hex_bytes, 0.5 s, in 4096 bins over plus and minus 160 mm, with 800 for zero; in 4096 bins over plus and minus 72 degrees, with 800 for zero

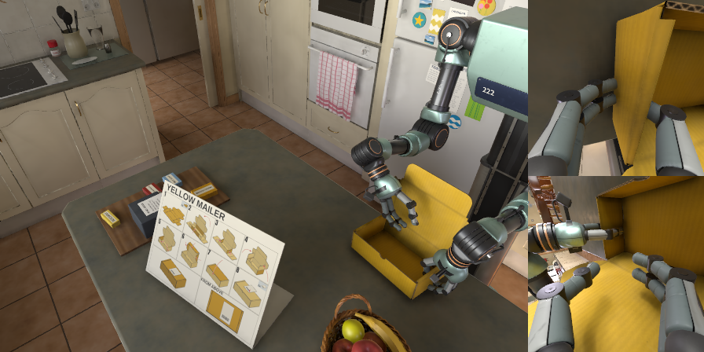R 377 804 762, 43 61 -66, -34 79 52, 42, tips 0 -30 146, 12 29 147, -12 29 147. L 432 915 632, -12 97 20, -53 -24 82, 5, tips 0 16 143, 12 -6 144, -12 -5 145. Base. Camera 942, -3 63 78, 100 4 0

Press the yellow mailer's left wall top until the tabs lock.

84B8BD7607BC7FB807BF58008498038007BF7FF8007C17FE800800800800800800FFF800800800800800800800800800800800800
